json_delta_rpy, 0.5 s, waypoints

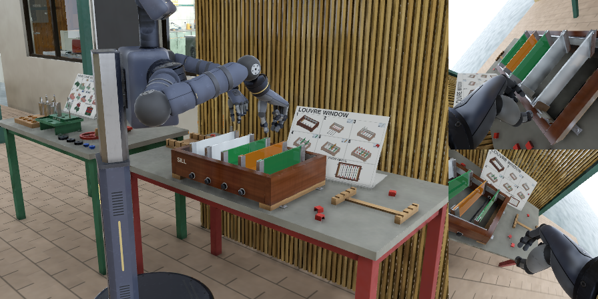R 340 -419 331, 0 0 -100, 96 30 0, 20, tips 16 29 124, 24 64 126, 6 65 125, -10 40 66, -21 39 59. L 464 232 210, 1 -2 -100, -15 99 -2, 22, tips 15 -21 125, 15 -72 125, 7 -43 74, -10 -40 66, -22 -39 59. Base. Camera -256 -1725 683, 31 91 -28, 95 -32 -1

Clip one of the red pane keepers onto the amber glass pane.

{"right": {"position": {"x": 0.0, "y": -0.4, "z": 0.0}, "thumb": {"thumb_x": 0.1, "thumb_y": -0.4, "thumb_z": 0.3}, "index": {"index_x": 0.0, "index_y": 0.7, "index_z": -0.8}, "ring": {"ring_x": 0.0, "ring_y": 0.1, "ring_z": 0.2}, "little": {"little_x": 0.2, "little_y": 0.1, "little_z": -0.4}}, "left": {"position": {"x": -0.8, "y": 120.5, "z": -9.9}, "rotation": {"roll": 0.6, "pitch": 0.5, "yaw": -7.9}, "thumb": {"thumb_x": 0.0, "thumb_y": 0.2, "thumb_z": 0.2}, "index": {"index_x": -0.1, "index_y": -1.0, "index_z": -0.1}, "middle": {"middle_x": 0.3, "middle_y": -0.1, "middle_z": -0.1}, "ring": {"ring_x": 0.0, "ring_y": 0.0, "ring_z": -0.2}, "little": {"little_x": 0.1, "little_y": 0.8, "little_z": 0.0}}}
